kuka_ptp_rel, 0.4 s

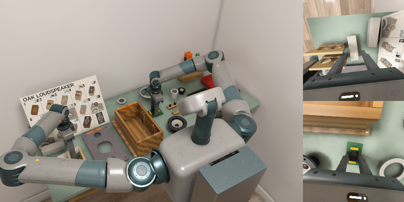R joints 101 26 -118 96 -82 67 -21, 626 -128 821, 0 0 -100, 100 -5 0, 35. L joints 110 67 -117 111 -86 79 -40, 532 423 883, 0 0 -100, 99 13 0, 65. Torso joints 635. Base. Camera -396 460 1990, 64 -36 -68, -47 -88 2

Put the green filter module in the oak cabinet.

R: PTP_REL {A1 3.24, A2 0.73, A3 1.80, A4 0.83, A5 2.83, A6 3.18, A7 -0.67}
R: GRIP(30.3)
L: PTP_REL {A1 0.02, A2 0.06, A3 0.00, A4 0.08, A5 -0.03, A6 0.00, A7 0.02}
